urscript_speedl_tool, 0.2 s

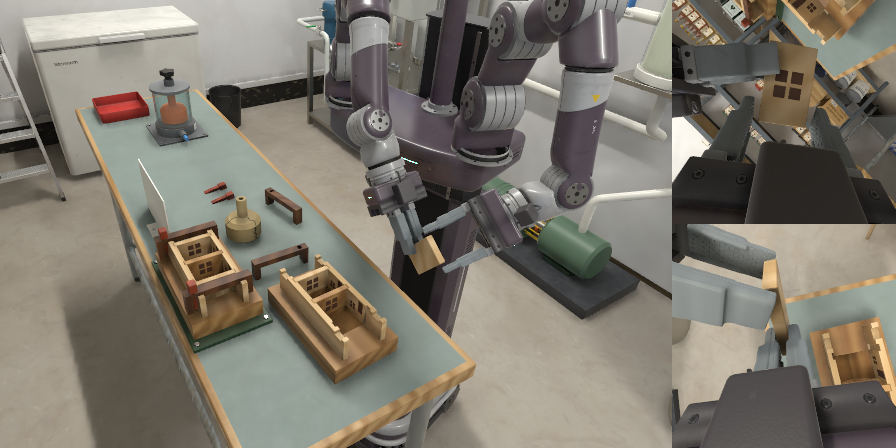R 155 538 697, 38 80 -47, -85 10 -51, 11. L 191 509 655, -87 47 -15, 45 61 -66, 62. Base. Camera 782, 2 58 81, 100 -3 0

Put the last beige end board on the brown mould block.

speedl(in_tool([0.000, 0.000, 0.000, 0.00, 0.00, 0.00]), a=5) # right
rq_move(255) # right
speedl(in_tool([0.002, 0.001, -0.014, 0.00, 0.00, 0.00]), a=5) # left
rq_move(88) # left
set_base([0.000, 0.000, 0.00])
